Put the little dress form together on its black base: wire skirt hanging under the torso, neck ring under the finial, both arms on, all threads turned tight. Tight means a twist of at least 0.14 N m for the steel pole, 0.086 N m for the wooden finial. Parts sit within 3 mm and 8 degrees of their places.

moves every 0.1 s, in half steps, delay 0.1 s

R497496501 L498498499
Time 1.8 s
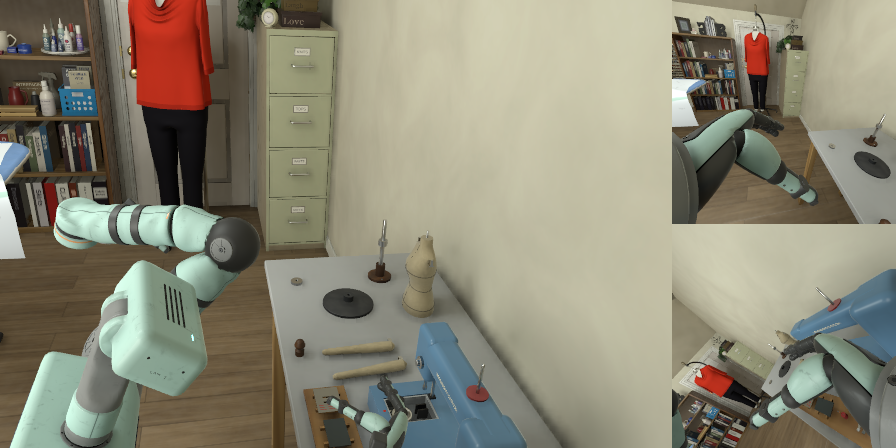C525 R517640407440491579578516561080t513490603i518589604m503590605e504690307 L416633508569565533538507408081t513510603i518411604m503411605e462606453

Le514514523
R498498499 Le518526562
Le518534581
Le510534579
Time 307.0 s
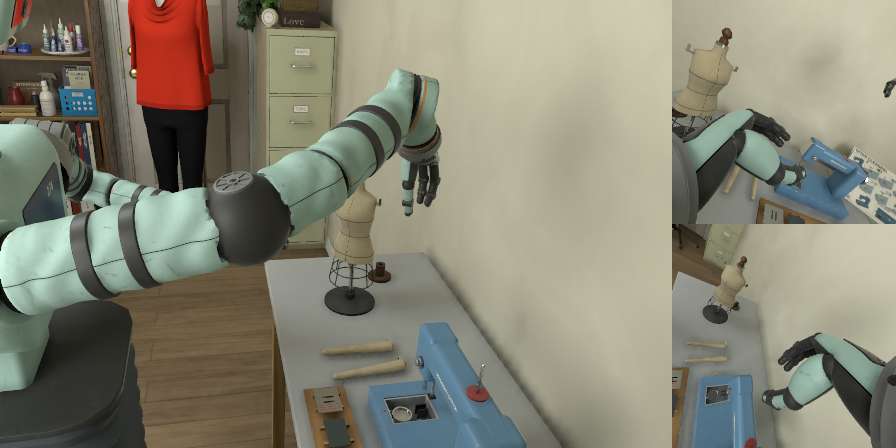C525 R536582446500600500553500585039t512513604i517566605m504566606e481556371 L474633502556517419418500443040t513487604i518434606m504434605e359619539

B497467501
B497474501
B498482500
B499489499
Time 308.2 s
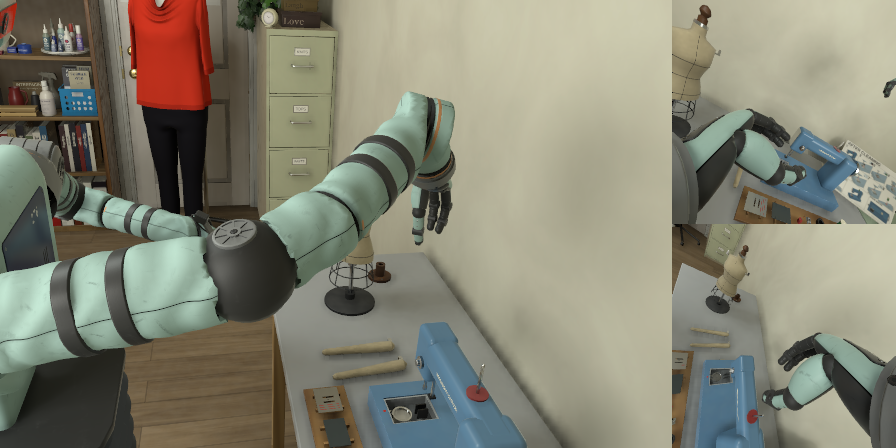C525 R538586433500600500553500585039t512513604i517566605m504566606e483561358 L475638489556517419418500443040t513487604i518434606m504434605e361622526

R498550499e509562499 L499550502e503542503
R498546499e509558499 L497546501e502542501
R496540499e508550501 L497538497e502540501
R497536495e508548501 L497536495e502540501
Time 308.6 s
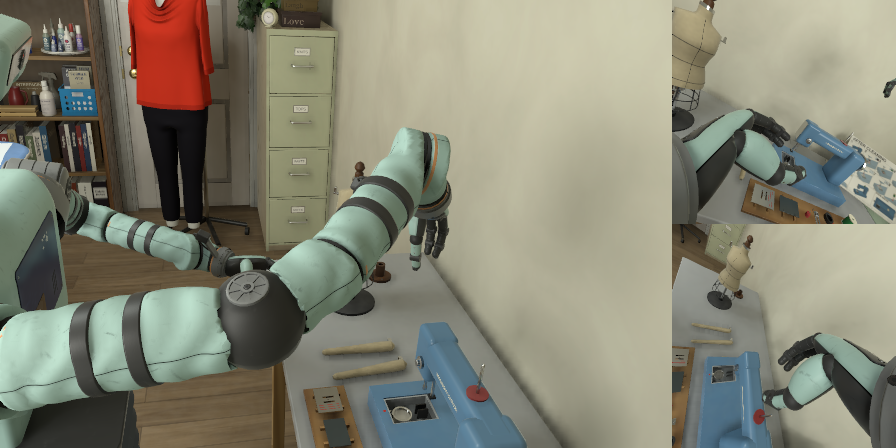C525 R538597434500600500553500584039t512513604i517566605m504566606e485574357 L476649490556517419418500443040t513487604i518434606m504434605e361631526

R497538495e508548501 L499538496e502540501
R499536496e508546501 L499534497e504538501
R499534497499500502500e510544501 L499532497499500502500e502538501
R499536497e510546501 L499536497e502540501
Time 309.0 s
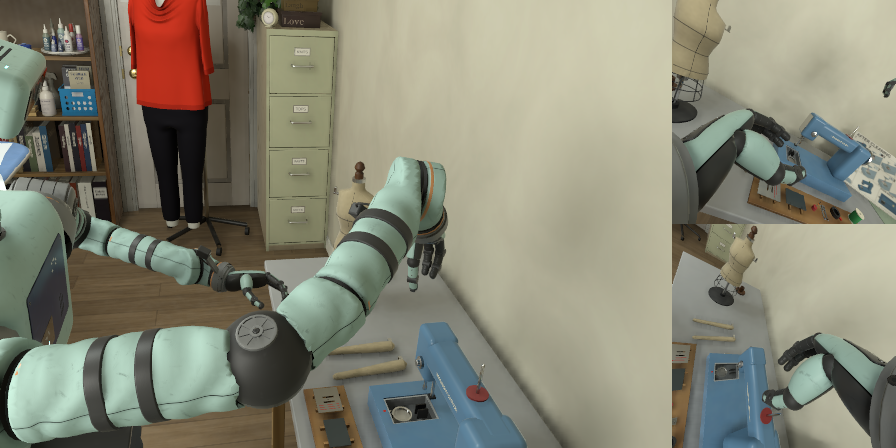C525 R538607434500600500553501585039t512513604i517566605m504566606e488587356 L476658489556518419418500443040t513487604i518434606m504434605e361642526

R499534497e511546497 L499534497e502540501
R499536497e511546497 L499536497e502540501
R497538497e512548495 L499538497e504540501
R497538497e512548495 L499536497e502540501
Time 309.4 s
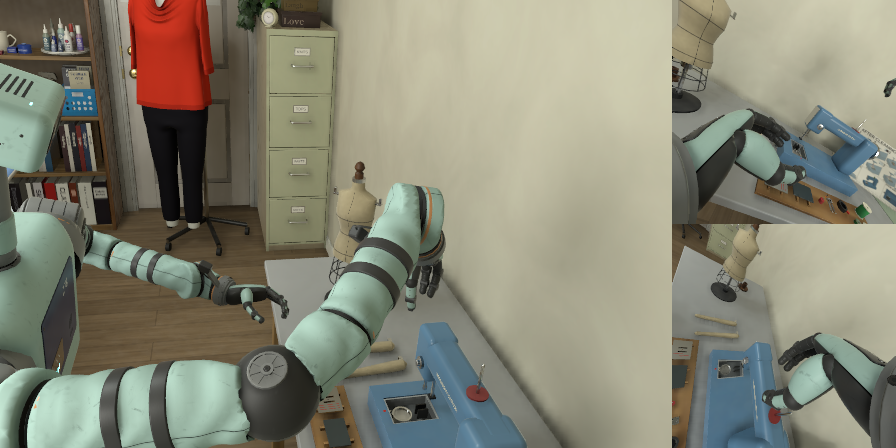C525 R538615434499600499553501584039t512513604i517566605m504566606e490594356 L476666489556518419418499443040t513487604i518434606m504434605e361649526

R499536497e514546496 L499534497e502540501
R499536497e514546496 L499536497e502540501
R497536497e514548496 L499536497e502540501
R497534497e514546496 L499534497e502538501
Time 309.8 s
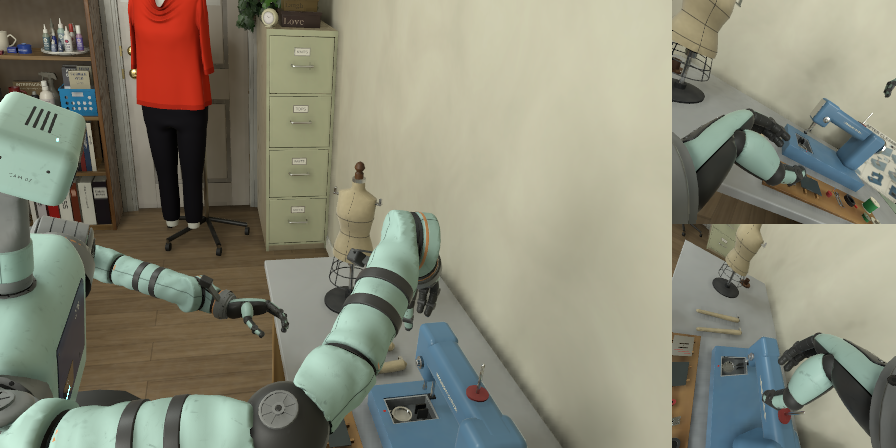C525 R538625434500600499553501585039t512513604i517566605m504566606e493607354 L476676489556518419418499443040t513487604i518434606m504434605e361660526

R497532497e514544496 L497534497501500498500e502538501
R497528497e514542496 L497530497e502538501
R495520496e515538499 L499522497e500540500
R497510497501500498500e511526499 L499510497e500530500
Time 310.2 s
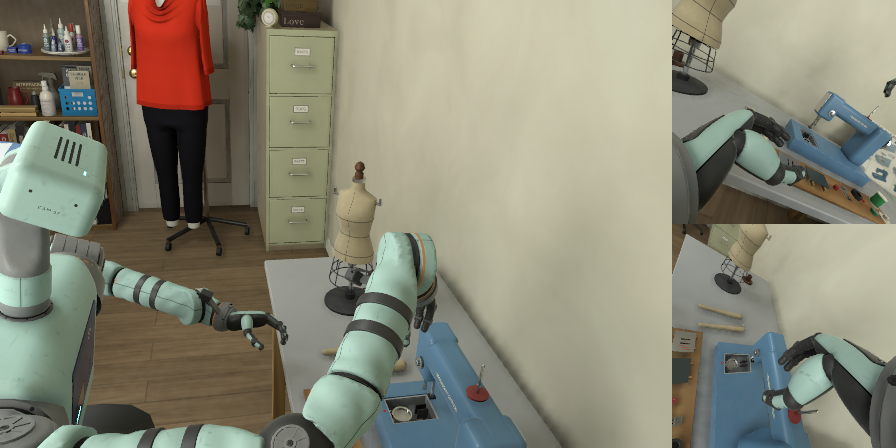C525 R538631434500600500553501585039t512513604i517566605m504566606e496614353 L476683489556518419418500443040t513487604i518434606m504434605e361666526

R497500497 Le502512501
R495494496 L497496497501500498500
hold
hold
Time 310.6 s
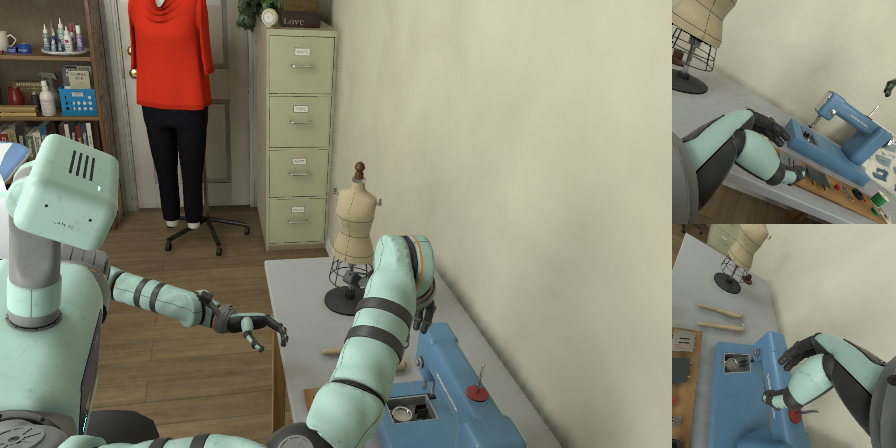C525 R538632434501600500554500584039t512513604i517566605m504566606e497617352 L475683489556517419418500443040t513487604i518434606m504434605e360670526

hold
L520500504503494505500
L540502513505488512500
L557502520507482517500
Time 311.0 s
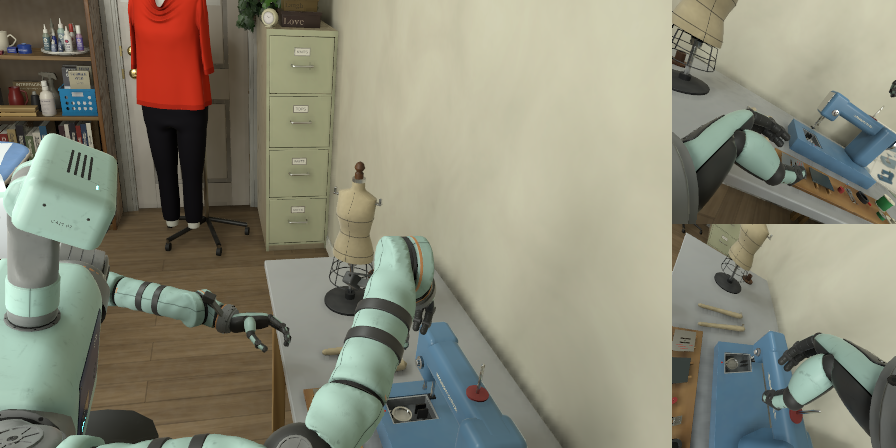C525 R538632434500600500553500584039t512513604i517566605m504566606e497617353 L479684490558519421420499440040t513487604i518434606m504434605e361673524

L568504524510478522500
L575504528511474525500
L579504529511472525500
L575504528511472525500
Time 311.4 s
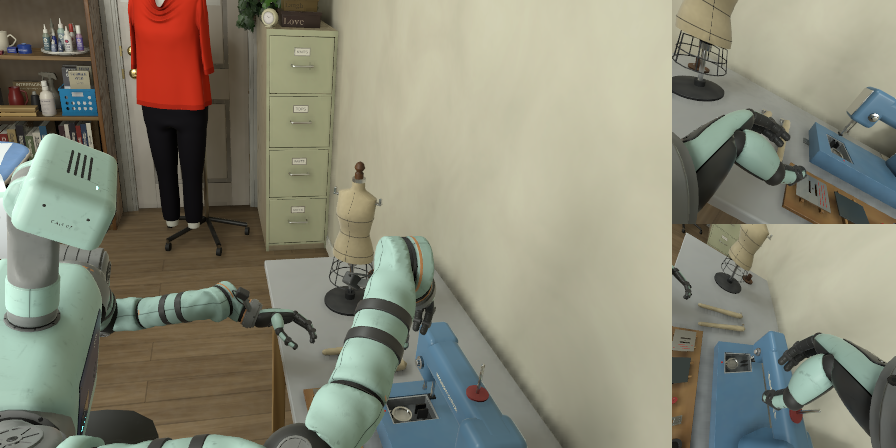C525 R538632434500600500553500584039t512513604i517566605m504566606e497617353 L494686497566534433431491428040t513487605i518434606m504434605e375690515

L569502526511474525500
L562502524511474525500
L554502522513474525500
L548504520514474523500
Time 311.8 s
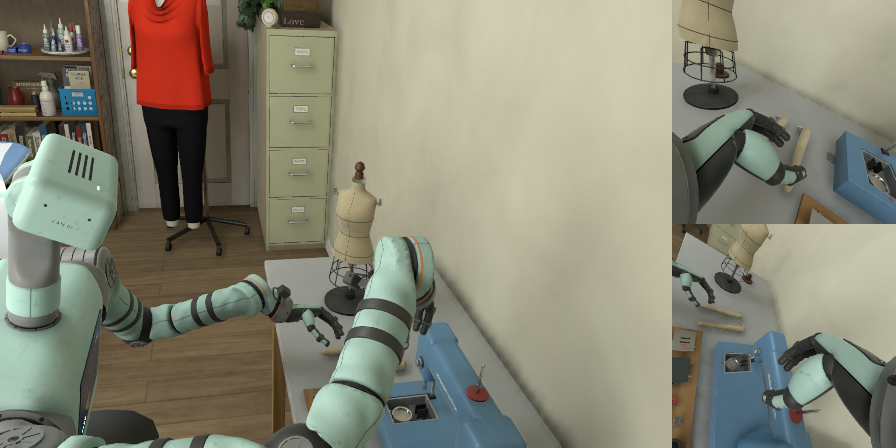C525 R538632434500600500553500584039t512513604i517566605m504566606e497617352 L511688504569553451451485414040t513487605i518434606m504434605e401693511

L544504518512474523500
L540504519511472525500
L536504518511472525500
L531502516513474525500
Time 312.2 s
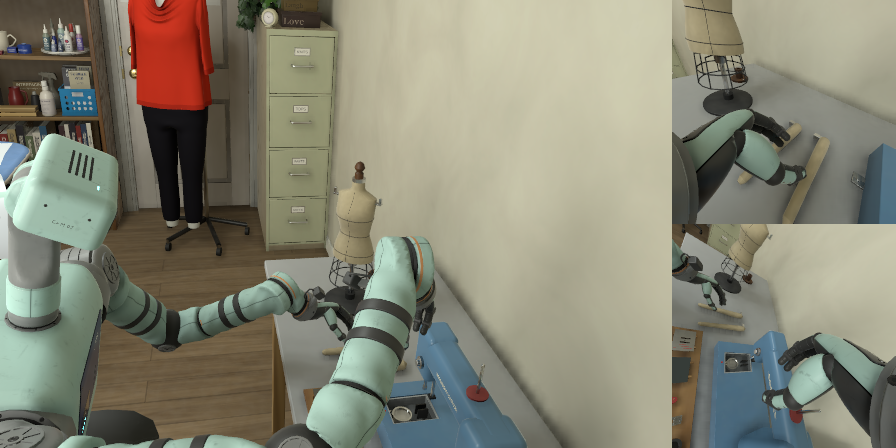C525 R538632434500600500554500584039t512513604i517566605m504566606e497617352 L519690509567567467469485406040t513487605i518434606m504434605e414692508

L527502515513474525500
L523504514511474525500
L520504515511474525500
L519504514511474525500
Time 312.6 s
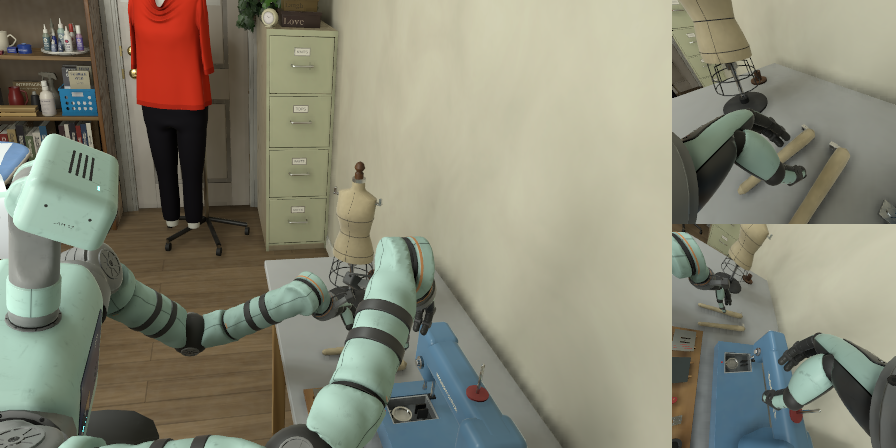C525 R538632433500600500553500584039t512513604i517566605m504566606e497617352 L525692514556582487493490401040t513487605i518434606m504434605e432688500

L515504513512476523500
L511504512510476520500
L508504509508478520500
L504502506508484515500
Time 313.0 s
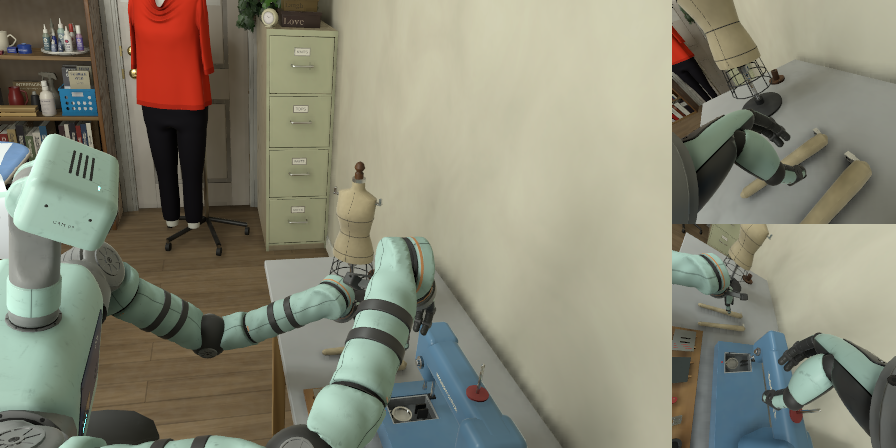C525 R538632433500600500553500584039t512513604i517566605m504566606e497617352 L528694517543590502512497401040t513487605i518434606m504434605e442683493

L501498504505490510500
L499498502503496505500
L498498499
hold
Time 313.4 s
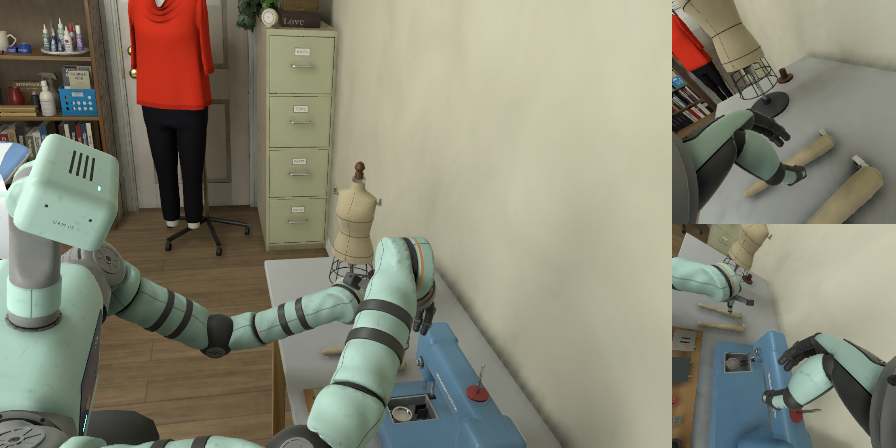C525 R538632433500600500553500585039t512513604i517566605m504566606e497617352 L528694518538592506516500401040t513487605i518434606m504434605e445681492

hold
L495510515500504500500
L495522530502510501500e481498538
L499528523e485496533
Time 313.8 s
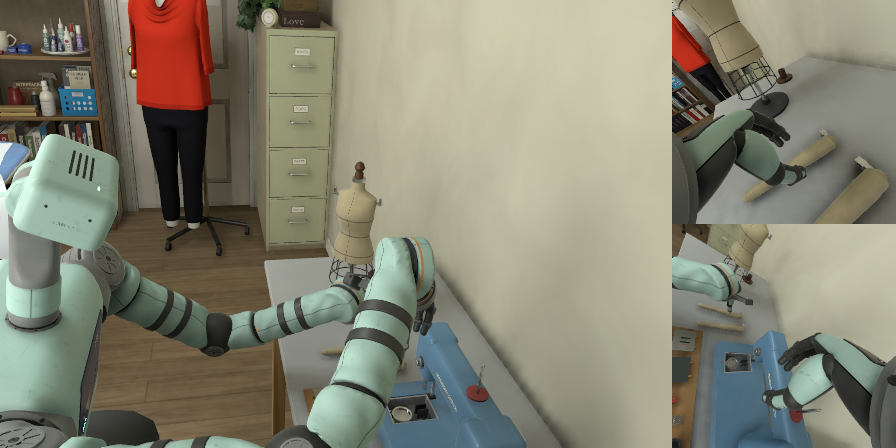C525 R538632433500600500553500585039t512513604i517566605m504566606e497617352 L528696520538592505514500401040t513487605i518434606m504434605e444682493

L505530510
L510530501
L513528500
L511526499
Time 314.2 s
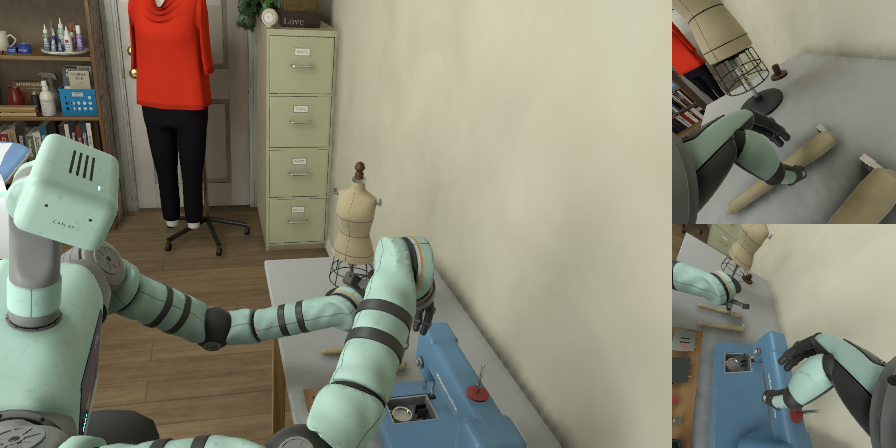C525 R538632433500600500553500584039t512513604i517566605m504566606e497617352 L530703522538592505512501401040t513487605i518434606m504434605e442681497

L508522501
L504512501
hold
hold
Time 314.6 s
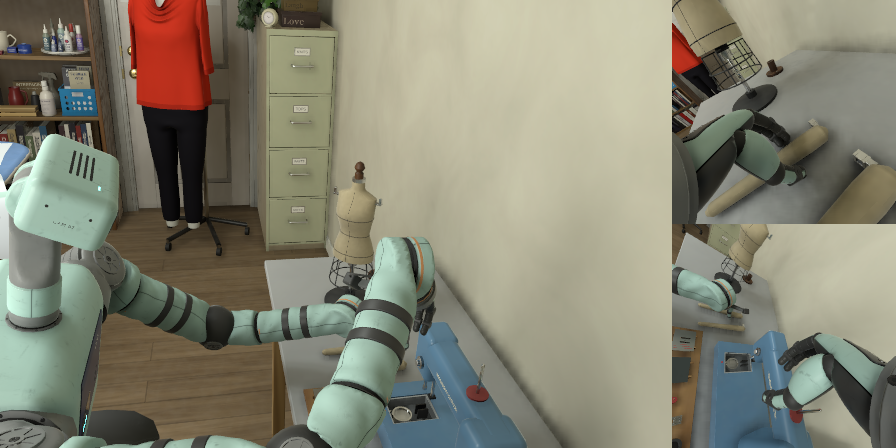C525 R538632433500600500553500585039t512513604i517566605m504566606e497617352 L532708523538592505512501401040t513487605i518434606m504434605e443680497

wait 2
Lt500495500i500505500m500505500
hold
Lt500495500i500506500m500505500
Lt500496500i500506500m500505500
Lt500496500i500506500m500505500
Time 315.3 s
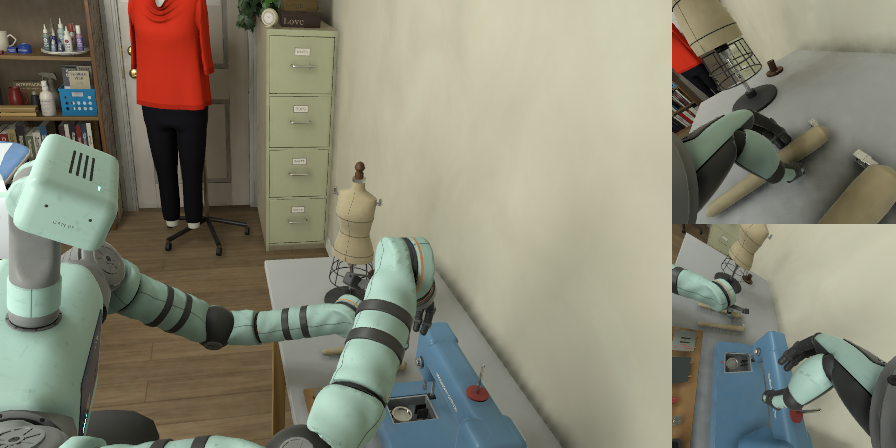C525 R538632433500600500553500584039t512513604i517566605m504566606e497617352 L532708523538592505512500401030t513482605i518440606m504439605e443680497

Lt500496500i500506500m500505500
Lt500496500i500506500m500505500
Lt499500500i500501500m500505500
Lt500501500m500505500
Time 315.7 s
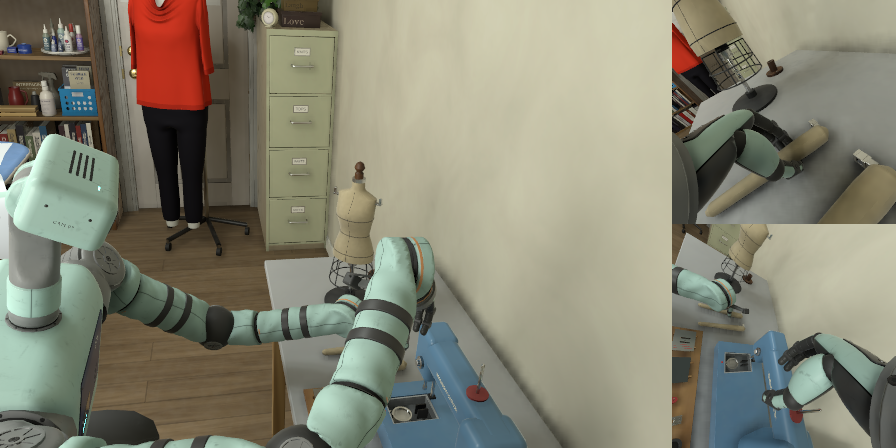C525 R538632433500600500553500584039t512513604i517566605m504566606e497617352 L532708523538592505512500401022t513479605i518445606m504445605e443680497

Lm500505500
Lt500493499i500506499m500500499
Lt501485496i499510497m500501498
Lt501479494i499513496m500503498
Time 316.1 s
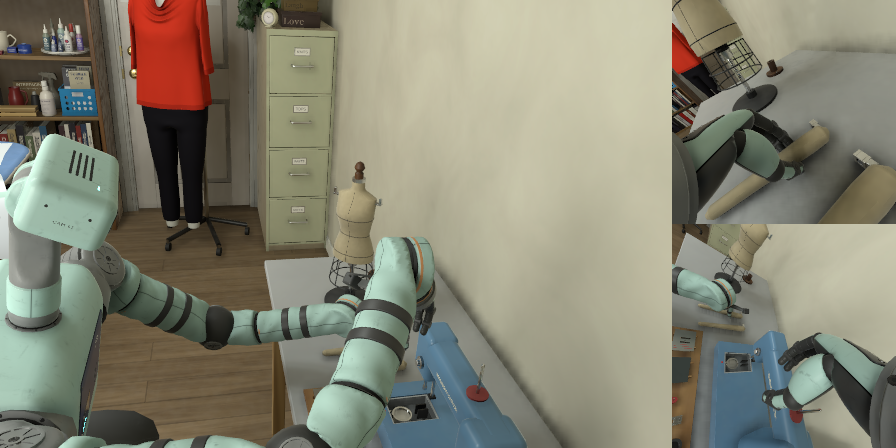C525 R538632433500600500553500584039t512513604i517566605m504566606e497617352 L532708523538592505512500401021t513481605i518446606m504448605e443680497

Lm500505498
hold
Li499513495
hold
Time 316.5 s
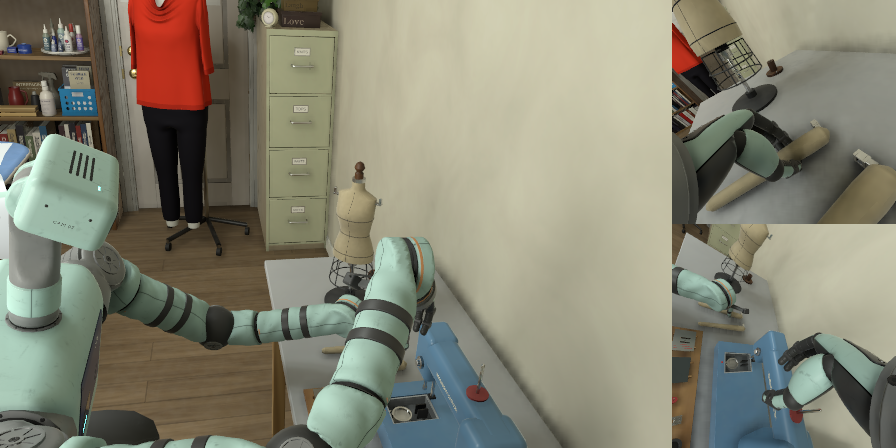C525 R538632433500600500553500585039t512513604i517566605m504566606e497617352 L532708523538592505512500401019t512478604i518447606m503447605e443680497

hold
R486496477 L496472499
R475496452 L494448498501502498500
R466496430 L482432498499506496500
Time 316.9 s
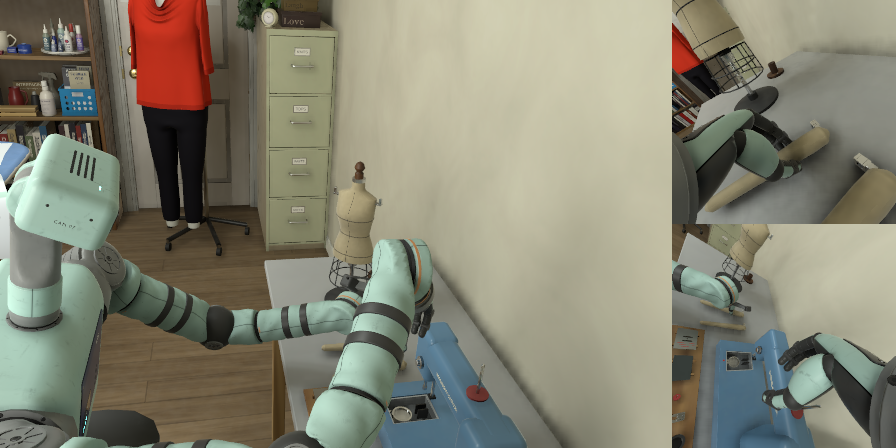C525 R536632429501600500554500584039t512513604i517566605m504566606e497617347 L531703523539592505511500401019t512478604i517447605m503447605e443680497

R458496415 L462430500498510493500e477510520
R454496408 L435438506497516489500e445526533
R452498407 L412450512497522484500e420538539
R452496407 L403456515495526482500
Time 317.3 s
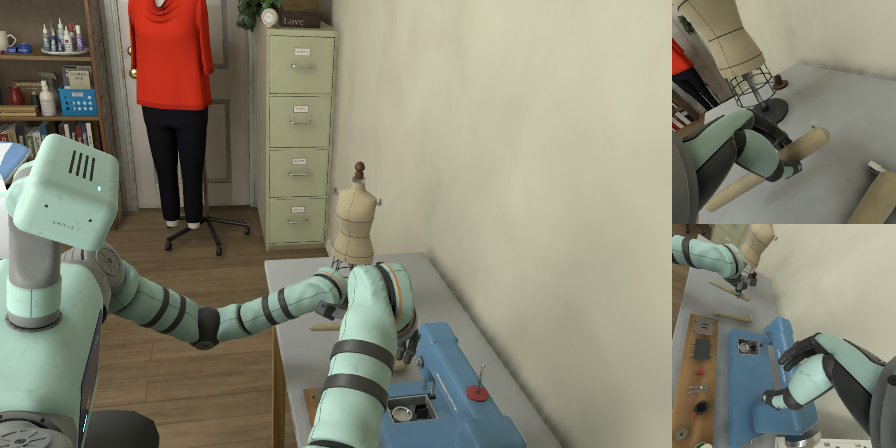C525 R527632410501600500554499584039t512513604i517566605m504566606e492618326 L519690524547588498499498400018t512478604i517447605m503447605e432686503

R453496405 L400458516495526482500t504481494
R453498405 L401460514495526482500
R455498406 L401460512493526481500e395512538
R459496413 L401458512493528481500
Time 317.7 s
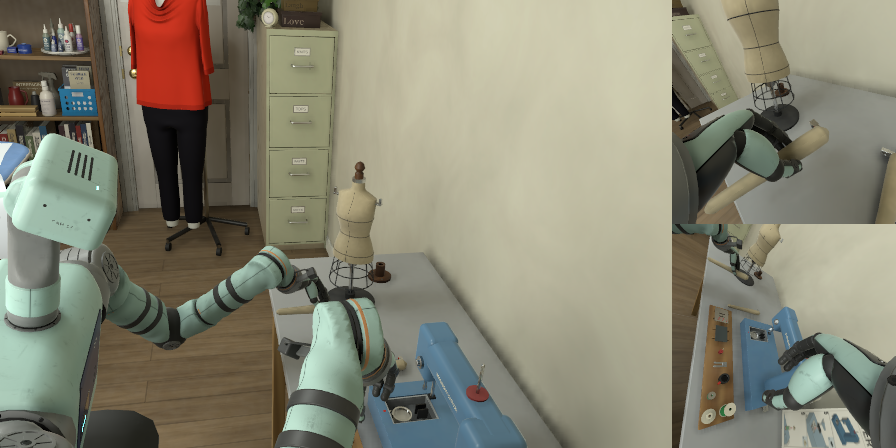C525 R517632389501600500554499584039t512513604i517566605m504566606e481618306 L498681526558580485479496402018t513478604i517447605m503447605e409692511

R463496425 L403458515495528482500
R470498442 L403458515495526482500
R479498460 L403460515495526482500
R490498480 L410462513495526484500t502482495
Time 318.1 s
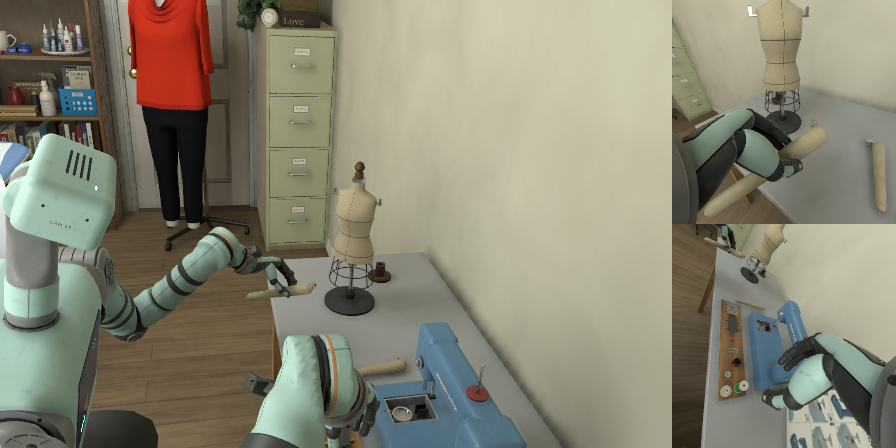C525 R511632377501600500554499584039t512513604i517566605m504566606e471616296 L479673529563572472462498408018t513478604i517446605m503447605e390692515

R496498492 L420466512496522486500e423494490
L440474510495516488500
L460482506497512491500
L479490502
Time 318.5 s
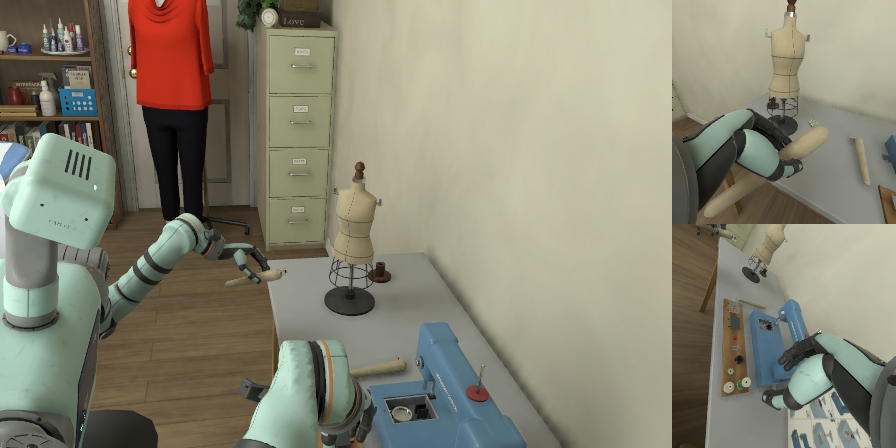C525 R510632376500600500553500584039t512513604i517566605m504566606e468615294 L464667530565565461449500414018t513478604i517447605m503448605e373691513

L492494499
hold
hold
hold
hold
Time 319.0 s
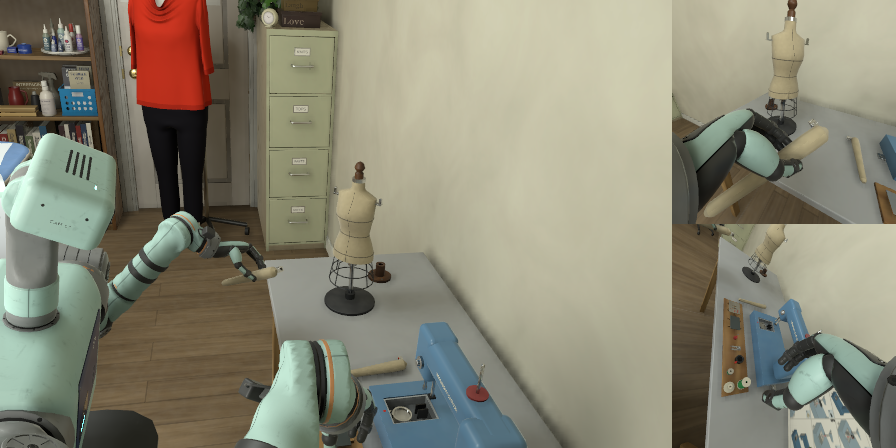C525 R510632376500600500553500585039t512513604i517566605m504566606e468615294 L463666531565564460447500415018t513478605i517447605m503448605e371690512

Lt501482495
R500496500
hold
R498498499
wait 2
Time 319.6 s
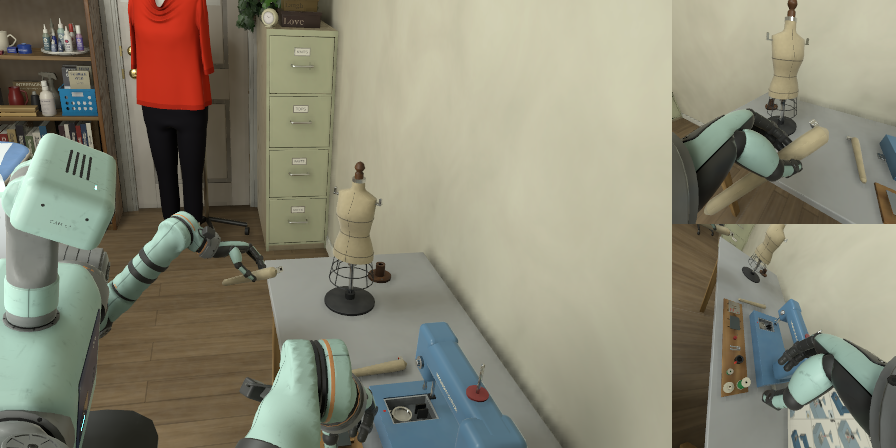C525 R510632376500600500553500584039t512513604i517566605m504566606e469615295 L463666531565564460447500415018t512478605i517447605m503447605e371690512

B500502500
B501506500
B502513500
B502520500
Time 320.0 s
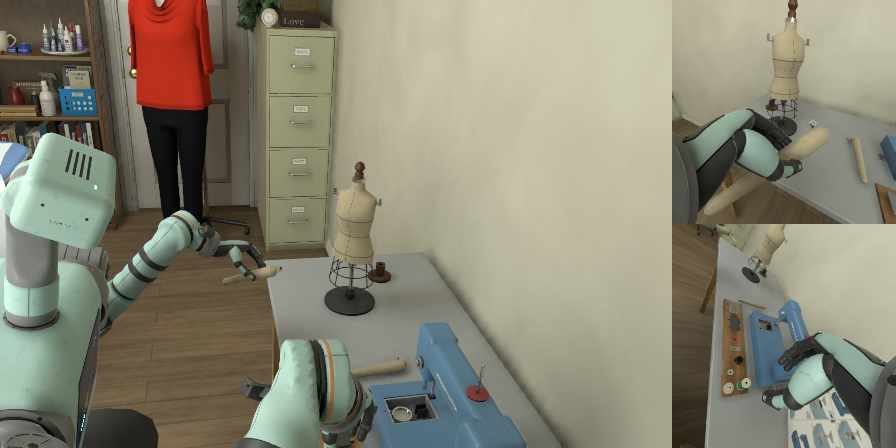C525 R510632377500600500553500584039t512513604i517566605m504566606e468615296 L463665532565564460447500415018t512478605i517447605m503447605e370690513

B503527500
B504534500
B504539499
B505545499
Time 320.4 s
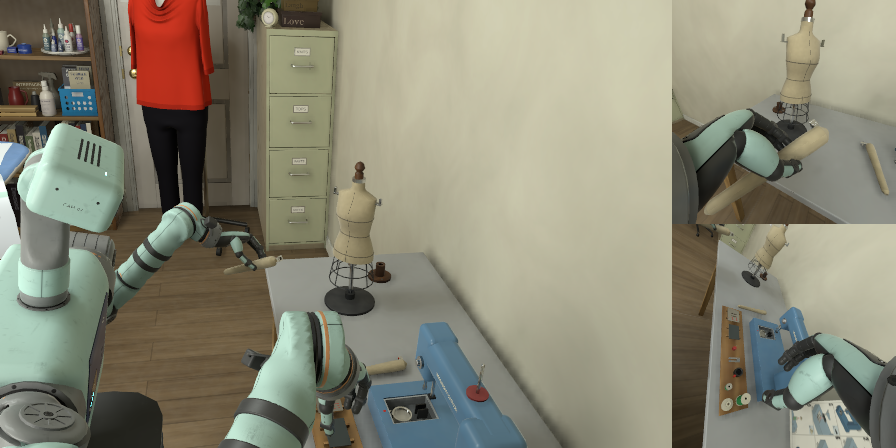C525 R509632390500600500553500584039t512513604i517566605m504566606e467615307 L461666545565564460447500415018t512478605i517447605m503447605e369690525

B506551500
B506556500
B507559499
B508563499
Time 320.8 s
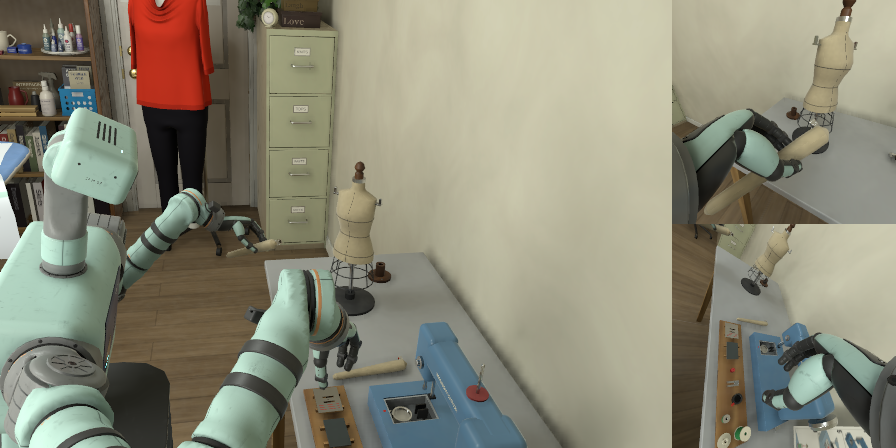C525 R506632416500600500554500584039t512513604i517566605m504566606e464615335 L458666571565564459447500415018t512478605i517447605m503447605e366690553

L497498501 B508566500
B507568500
B508570499
B508571499
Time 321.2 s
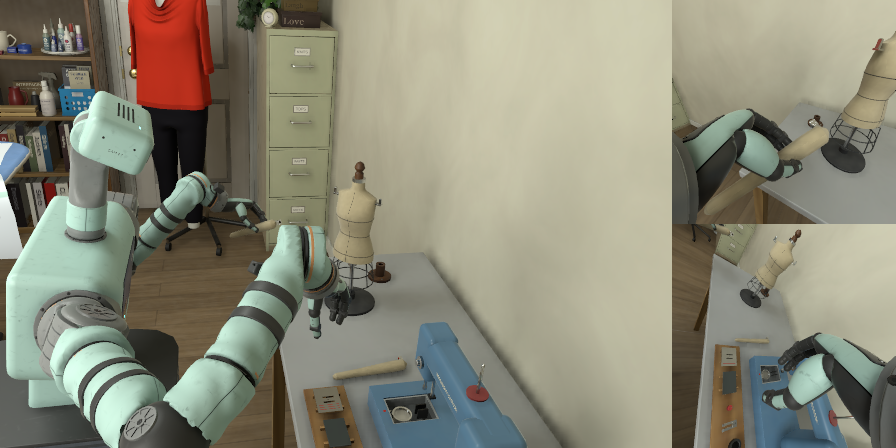C525 R503632442500600500554500584039t512513604i517566605m504566606e461615357 L456666597565564459447500415018t512478605i517447605m503447605e364690575

B508572500
B508572500
B508570499
B508568499
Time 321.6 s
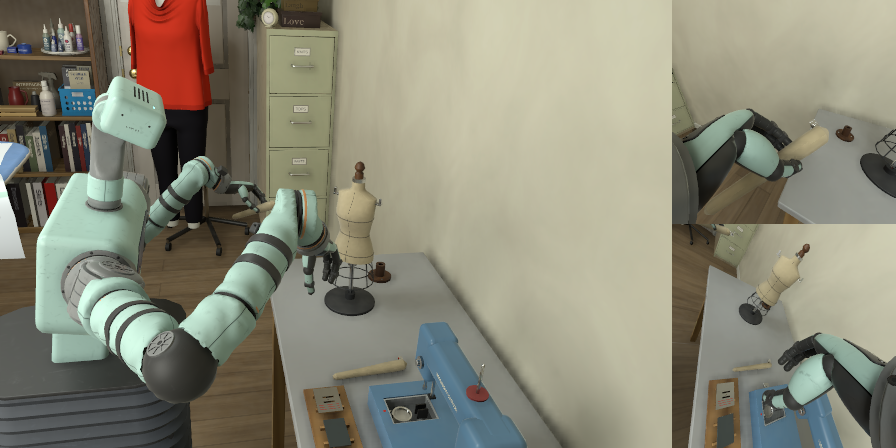C525 R499632474500600500554500584039t512513604i517566605m504566606e457615389 L452666629565564459447500415018t512478605i517447605m503447605e360690607

B508565500
B507562500
B506559499
B506555499
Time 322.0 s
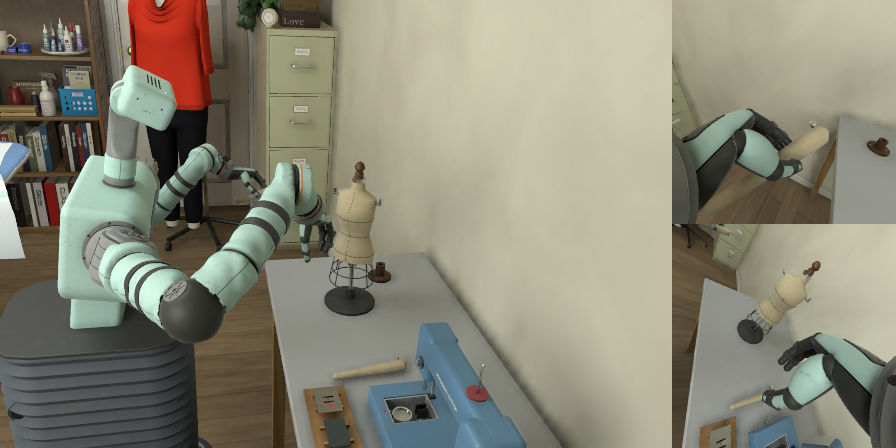C525 R496632502500600500554500584039t512513604i517566605m504566606e454615417 L449666657565564459447500415018t512478605i517447605m503447605e357690636

B506550500
B505544500
B505538499
B504532499
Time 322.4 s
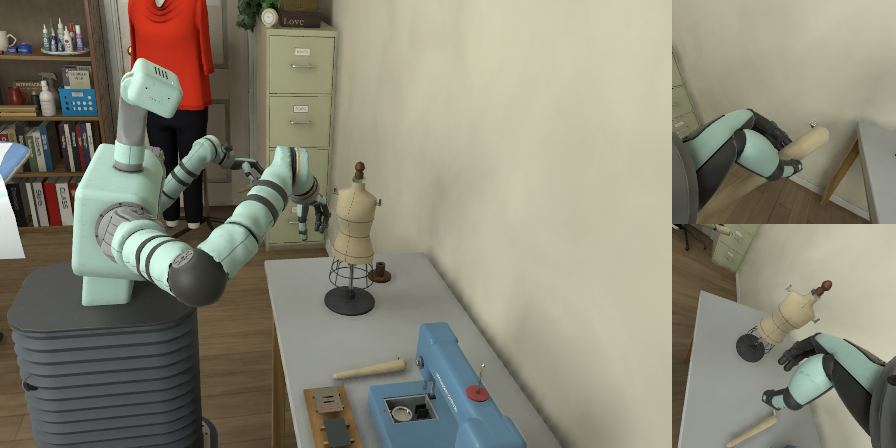C525 R493632525500600499554500584039t512513604i517566605m504566606e451615443 L447666680565564459447500416018t512478605i517447605m503447605e355690662

B503525500
B502519500
B501512500
hold
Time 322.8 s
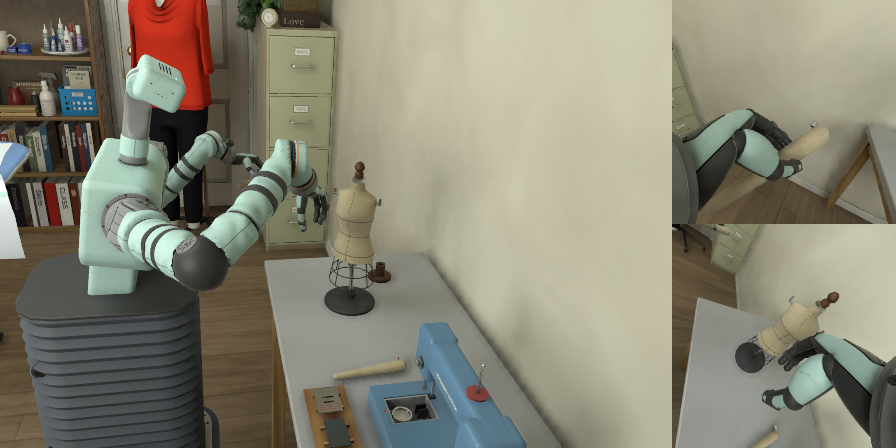C525 R492632533500600500554500584039t512513604i517566605m504566606e450615451 L446666688565564459446500416018t512478605i517447605m503447605e354690670

hold
hold
hold
hold
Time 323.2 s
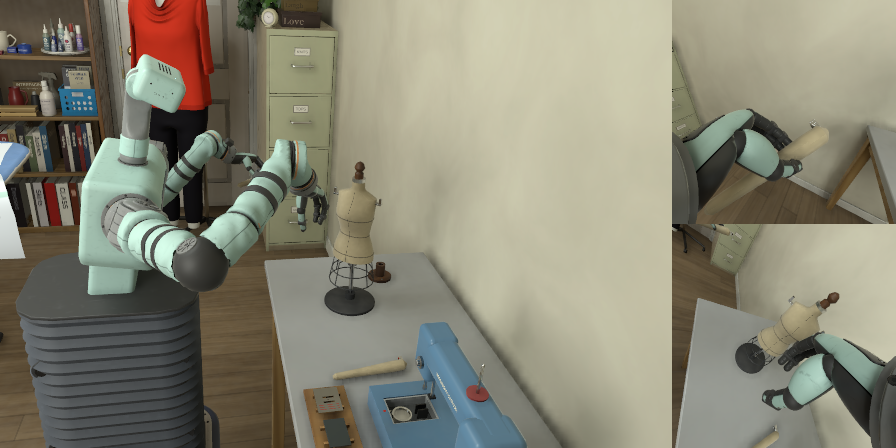C525 R492632533500600500554500584039t512513604i517566605m504566606e450615452 L446666688565564459446500416018t512478605i517447605m503447605e354690671

hold
R499498502
R508500501501504498500
R526504504500512494500e521522513 Le502500501
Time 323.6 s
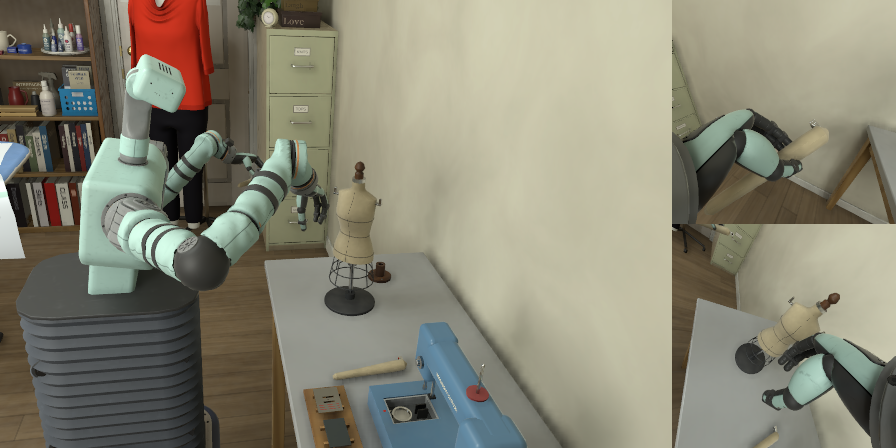C525 R493632533500600500555500584039t512513604i517566605m504566606e450615452 L446666688565564459447500416018t512478605i517447605m503447605e354690671

R547510511502522492500e538542525
R566514517506534489500e548560534
R584516519513546485500e552576546
R598518515521560486500e550594554
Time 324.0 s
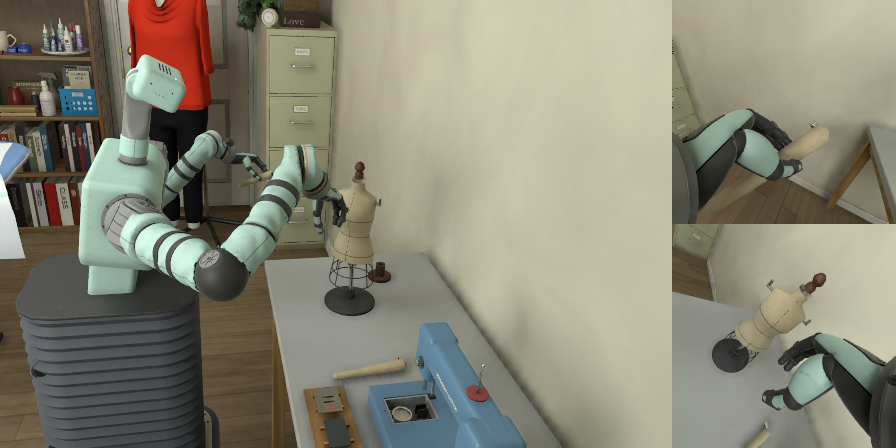C525 R505635536507600502570494571039t512513604i517566605m504566606e457623457 L446666688565564459447500415018t512478605i517447605m503447605e354690671

R606526504530574486500e542612564
R607538486537588489500e529628574
R602556463544600493500e512638581
R589580438547608498500e493640586
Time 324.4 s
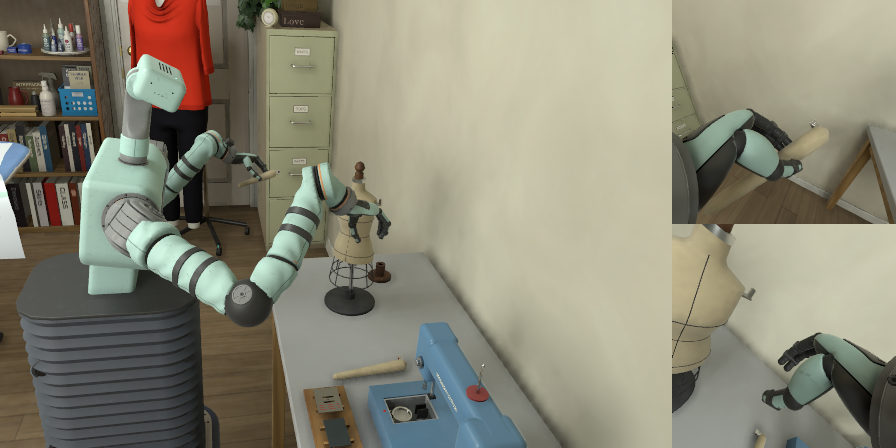C525 R529642536519596519596478517039t512513604i517566605m504565606e466646471 L446666688565564459447500416018t512478605i517447605m503447605e354690671

R566606418546614502500e476636589
R537626405538616506500e459624588
R504636403529610509500e450606583
R475636408517600512500e446588575
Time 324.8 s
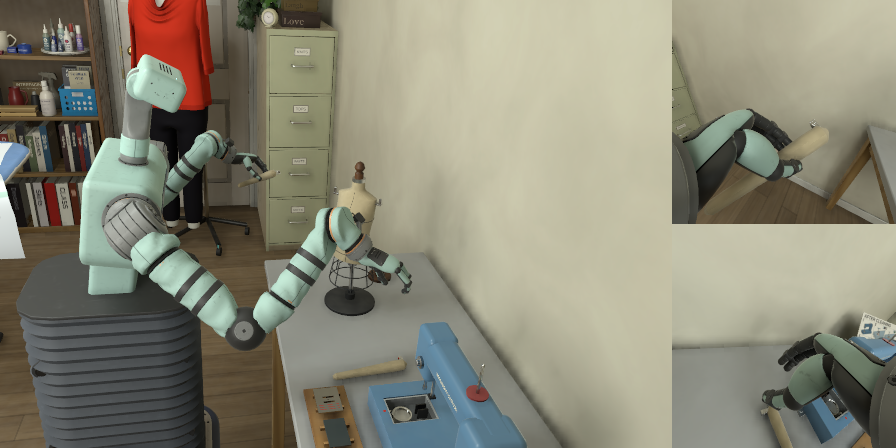C525 R542670516536590525569493428039t512513604i517566605m504565606e458680493 L446666688565564459447500416018t512478605i517447605m503447605e354690671

R457624423508586513500e448568565
R454598441503568511500e456548551
R460568460499546508500e468530536
R475536479496526505500
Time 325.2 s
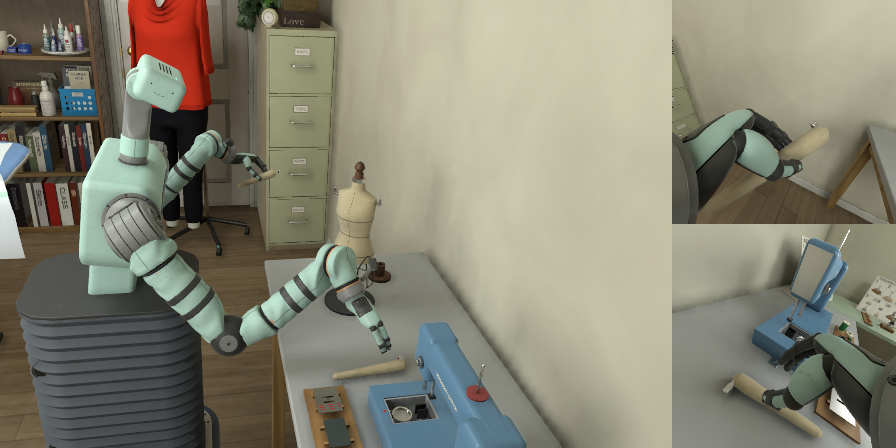C525 R534691503538592512528501404039t512513604i517566605m504565606e450690503 L446666688565564459447500416018t512478605i517447605m503447605e354690671

R490510493
R497502497
hold
hold
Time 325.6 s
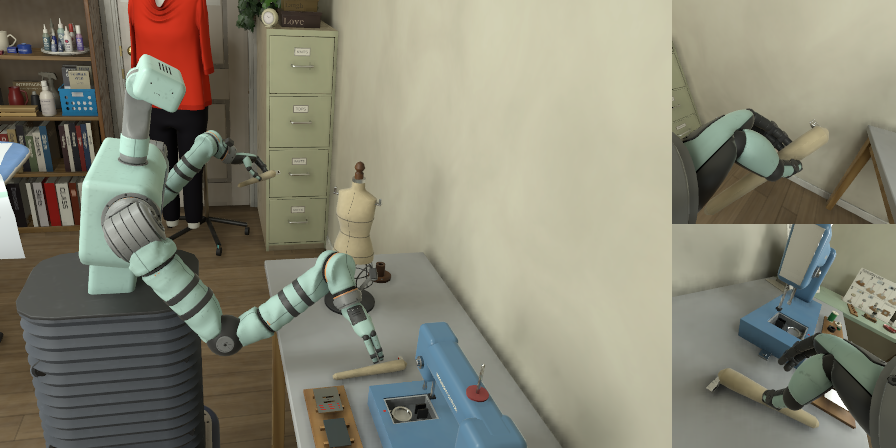C525 R532694502538592508521500402039t512513604i517566605m504565606e448692505 L446666688565564459446500416018t512478605i517447605m503447605e354690671

R506520502
R515542507503500499500
R517546507
R515542505
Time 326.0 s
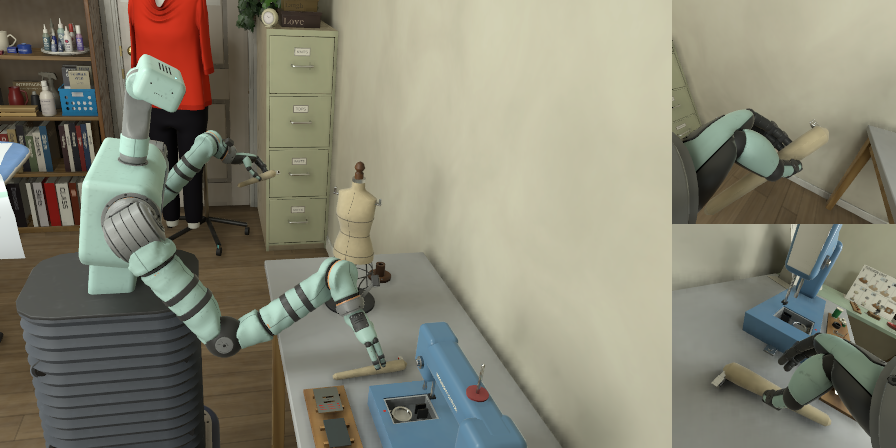C525 R534700503538592508521500402039t512513604i517566605m504565606e447692504 L446666688565564459447500416018t512478605i517447605m503447605e354690671

R514536502
R510526501 Lt501482494i501513496m500504499
R504512501
R500502500
